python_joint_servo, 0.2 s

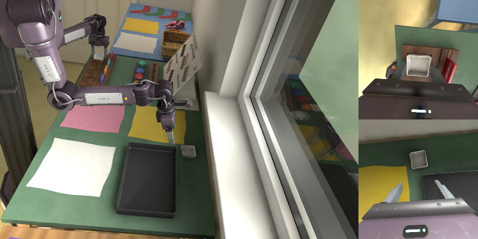R joints 10 3 13 94 -3 -87 4, 548 -336 94, 29 -8 -96, -24 -97 0, 85. L joints -8 -7 45 108 7 -97 -156, 289 462 32, 0 0 -100, 97 -24 0, 59. Torso joints 795. Base. Camera 246 -1150 846, 29 74 -61, 96 -25 16
right.servo_j([0.174, 0.052, 0.224, 1.641, -0.057, -1.520, 0.075])
right.gripper.move(0.085)
left.servo_j([-0.145, -0.130, 0.785, 1.888, 0.119, -1.696, -2.728])
left.gripper.move(0.059)
torso.move(0.795)
base.move(0.000, 0.000, 0.000)

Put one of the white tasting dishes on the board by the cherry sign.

left.servo_j([-0.147, -0.129, 0.783, 1.890, 0.118, -1.698, -2.726])
left.gripper.move(0.070)
